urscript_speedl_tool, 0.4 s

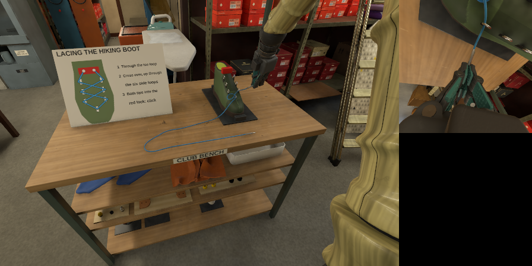R 260 352 782, 5 94 34, -43 -29 86, 2. Camera 470, 0 63 77, 100 0 0

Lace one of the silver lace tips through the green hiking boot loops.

speedl(in_tool([-0.147, -0.076, 0.131, 0.53, 0.01, 0.21]), a=5)
rq_move(255)
